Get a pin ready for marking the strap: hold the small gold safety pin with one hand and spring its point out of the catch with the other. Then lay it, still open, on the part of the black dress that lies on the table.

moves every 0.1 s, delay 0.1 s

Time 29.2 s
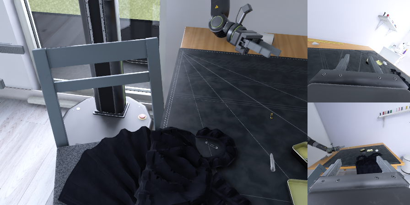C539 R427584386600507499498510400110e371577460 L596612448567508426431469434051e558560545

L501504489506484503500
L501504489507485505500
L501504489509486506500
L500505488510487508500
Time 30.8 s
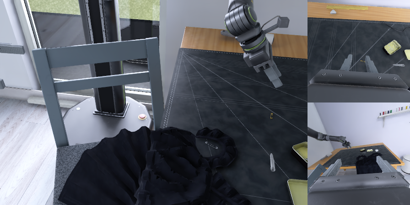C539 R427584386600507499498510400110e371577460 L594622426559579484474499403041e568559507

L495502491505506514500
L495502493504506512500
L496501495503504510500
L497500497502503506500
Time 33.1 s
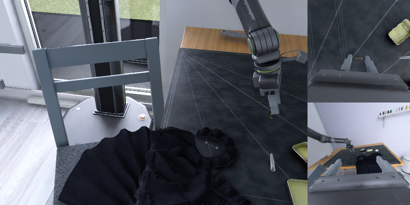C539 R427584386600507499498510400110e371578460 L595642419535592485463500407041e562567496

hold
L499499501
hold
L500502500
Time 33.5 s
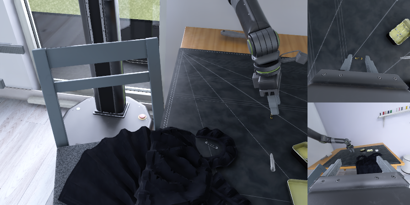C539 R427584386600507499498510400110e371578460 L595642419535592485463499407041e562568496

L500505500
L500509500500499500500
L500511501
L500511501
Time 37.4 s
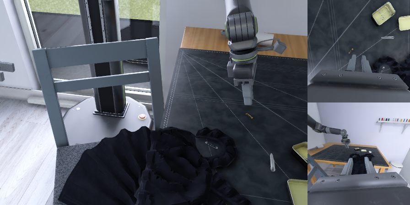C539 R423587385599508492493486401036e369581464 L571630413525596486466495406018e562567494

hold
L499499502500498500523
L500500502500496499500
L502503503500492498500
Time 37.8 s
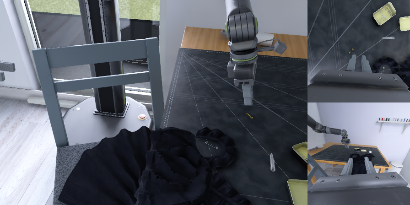C539 R423587385599508492493486401036e369581464 L571630413525596487468495406018e562568493

L503505504501489498500
L504505504501486497500
L504506505501484497500
L504507505501483497500
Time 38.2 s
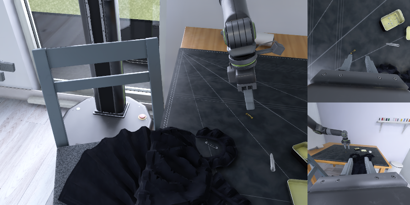C539 R423587385599508492493486401036e369581464 L573633414531595493485497401041e559571492

L504507506501482497500
L504506506501482496500
L504506506502483496500
L504507505501483497500
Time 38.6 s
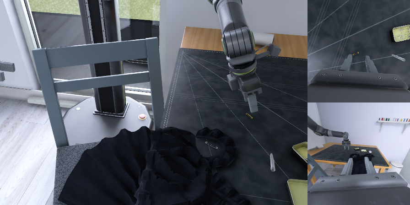C539 R423587385599508492493486401036e369581464 L575636416536593504512500401041e555575488

L504507505501483497500
L504506505501483497500
L504506506501483496500
L502506505501485497500
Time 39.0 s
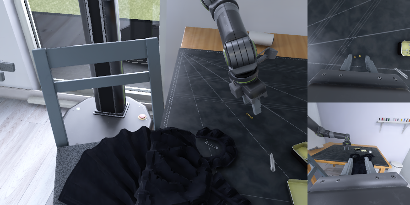C539 R423587385599508492493486401036e369581464 L577640418537591516538500408041e551577483

L502504504501487498500
L501502503501491498500
L500501503500495499500
hold
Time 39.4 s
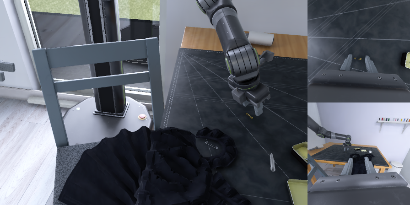C539 R423587385599508492493486401036e369581464 L578642419537590524553500415041e548578478

hold
L500499501500500499500
hold
L499499501500500500500
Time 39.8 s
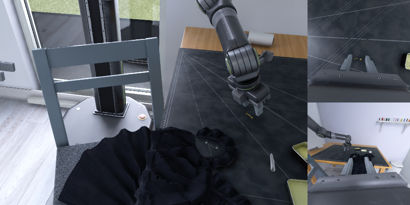C539 R423587385599508492493486401036e369581464 L578642420537590524554500416041e548578478

hold
L500501502
L500504502
L500508502500501500500
L500510502
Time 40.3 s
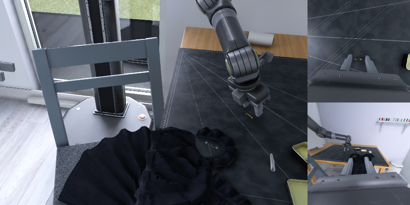C539 R423587385599508492493486401036e369581464 L578644420537590524554500416041e548579478

L500509503500501500500
L500506502
L500504502
hold
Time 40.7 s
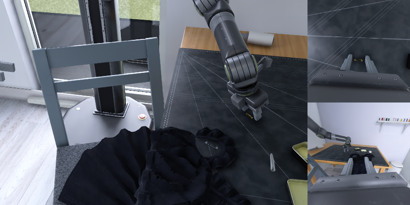C539 R423587385599508492493486401036e369581464 L578648420537590523553500415041e546580478

hold
hold
L499499501500500500478
hold
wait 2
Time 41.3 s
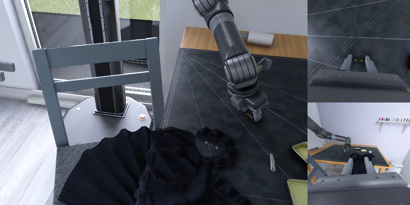C539 R423587385599508492493486401036e369581464 L578648420537590523553500415038e546580478

hold
hold
L499499501500500501491
L499496501
L498491501500500500500
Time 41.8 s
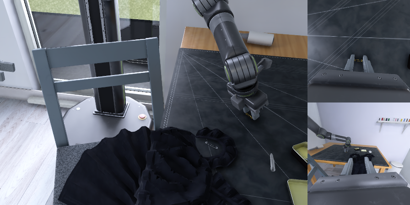C539 R423587385599508492493486401036e369581464 L578648420537590523553501415026e546580478

L495481500
L492475500
L492476499
L493483499
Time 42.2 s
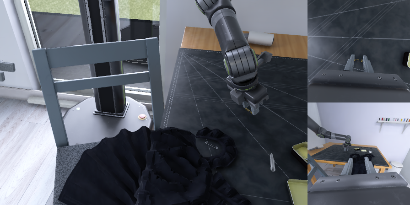C539 R423587385599508492493486401036e369581464 L576642420537590523553500415026e548579479

L496491500
hold
L499498501
hold
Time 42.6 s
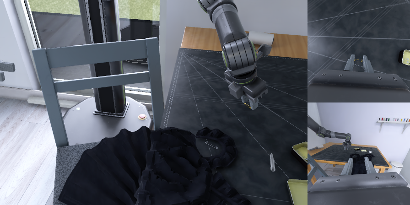C539 R423587385599508492493486401036e369581464 L575637419537590524553501415026e549578479

hold
R499499501499500501500 L494496500499501501500
R498499501498500503500 L487493498498502502500
R496498501497499507500 L477489495497503504500
R495498501496499509500 L467486493497504507500
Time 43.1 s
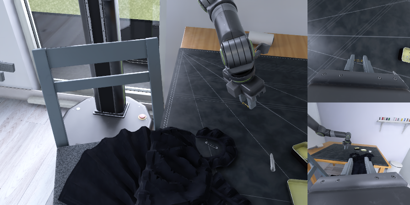C539 R423587385599510492493485401036e369581464 L572636418536591522552500414026e550578480

R497497499496499511500 L457484491496505509500
R499499499496499512500 L450484488495506511500
R505500499496498509500 L447485487494507511500
R510502499497499506500 L446485488494507511500
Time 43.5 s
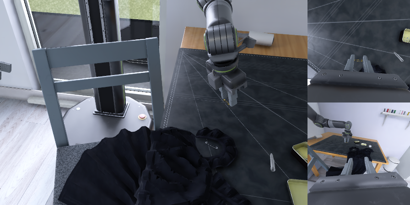C539 R422587385596526492498478402036e369580462 L554630414525596513545501411026e548579480

R514504500498500504500 L447484488495507511500
R514504501499500502500 L447484488495507512500
R511503501 L447483488494506511500
R507502501 L447482488494506511500
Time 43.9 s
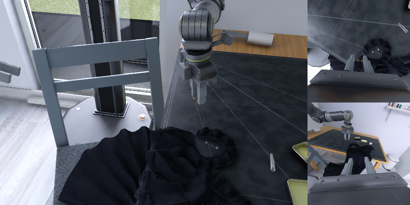C539 R428589384594532492501475403036e373579461 L531623407509600503535499406026e542583476

L447482488494507511500
R500499501 L447481488494507511500
L447481488495507511500
L447481489495507511500
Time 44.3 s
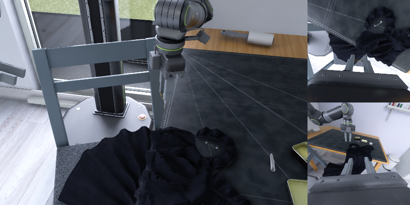C539 R430590384594532492501475403036e375579461 L508615401493600493526495403026e533586470

L447481489494507511500
L447481488494507511500
L447481488494507511500
L447481489494506511500
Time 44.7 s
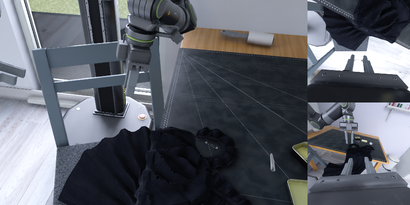C539 R430589384594532492501475403036e375579461 L484607395476596486516490402026e520589463

L447481490494506511500
L447480489494507511500
L447480489494507511500
L449480490495507511500
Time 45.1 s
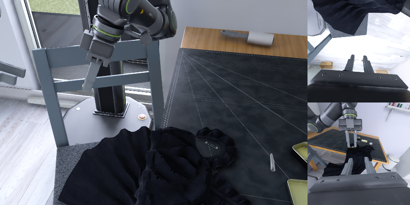C539 R430589384594532492501475403036e375579461 L461599390459589481508483402026e505590457

L454482491495506510500
L461485492495505508500
L472489495497503505500
L483493498498502504500
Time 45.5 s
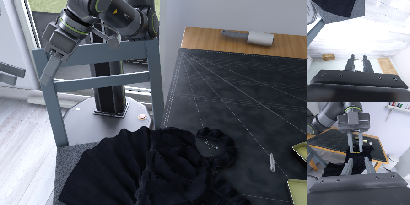C539 R430590384594532492501475403036e375579461 L441592385444581479502476403026e492589453

L492496500
hold
hold
hold
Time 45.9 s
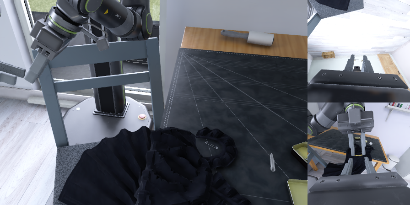C539 R430589384594532492501475403036e375579461 L436590384441578479501475403026e489588452

hold
hold
R499498503
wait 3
R502499495
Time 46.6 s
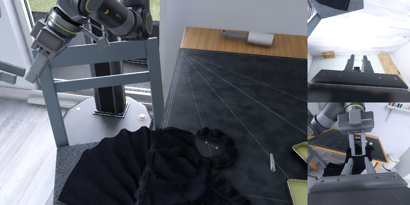C539 R429589384594532492501475403036e375579462 L436590384441578479501475403026e489588452

R504499489
R504499487
R504499489
R504499493
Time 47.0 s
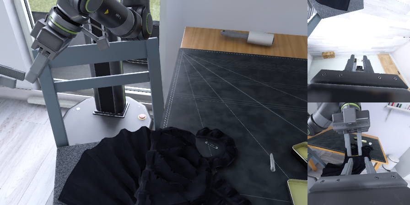C539 R431589380595532493501475403036e375575458 L436590384441578479501475403026e489588452

R505500499
R505500502
R504499502
R503498502
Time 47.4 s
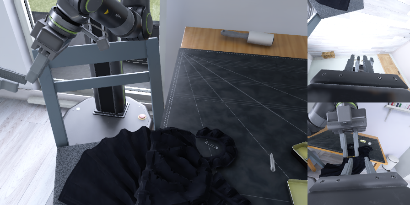C539 R433590378594532492501475403036e377573456 L436590384441578479501475403026e489588452

R502497502
R501497502
R500497503
R500496503
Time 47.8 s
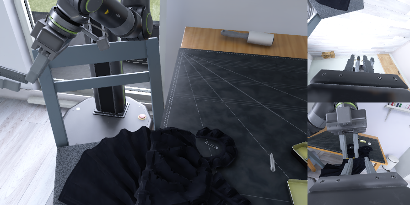C539 R434589378594532492501475403036e377573456 L436590384441578479501475403026e489588452

R499495503
R499493503500499499500
R498493503
R497497503
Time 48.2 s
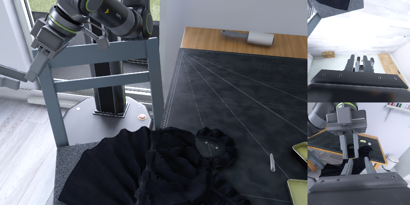C539 R434588378594532492501475403036e377573456 L436590384441578479501475403026e489588452

R496500503
R494502502
R491503503
R489501507
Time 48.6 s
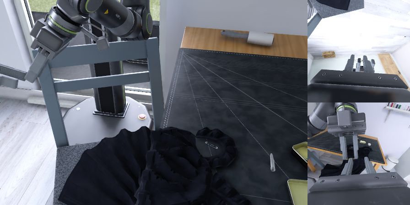C539 R433588378595531492500474403036e376573456 L436590384441578480500475403026e488588452

R489497511
R488496514
R489495515
R493497510
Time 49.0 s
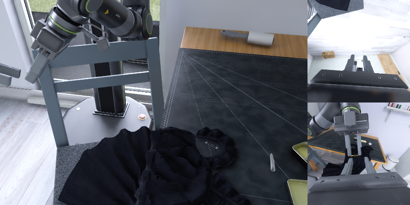C539 R428587381595532493501475403036e373576459 L436590384441578479501475403026e489588452

R498499505
hold
hold
hold
